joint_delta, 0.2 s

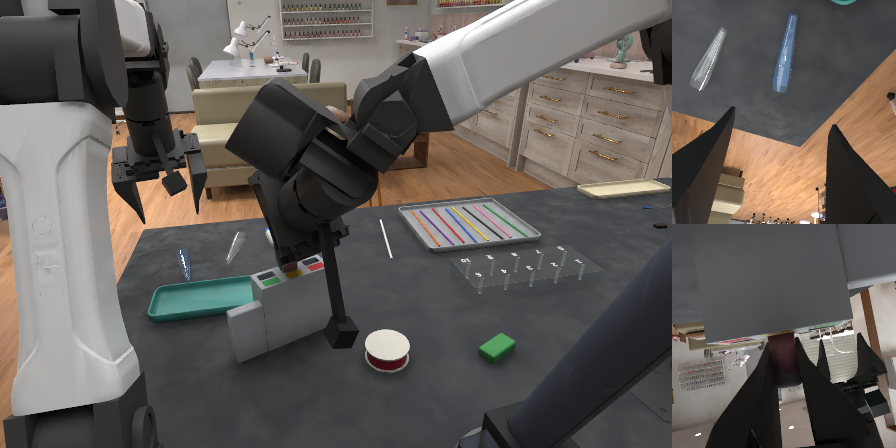R joints 74 21 96 27 134 42, 282 118 106, 79 22 -57, -27 96 -1, 18. L joints 5 26 75 60 92 9, 483 264 105, 31 1 -95, -9 100 -2, 75. Camera -164 184 367, 87 -24 -43, -28 -96 -3

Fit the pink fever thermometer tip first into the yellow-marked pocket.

R500500504492501499496
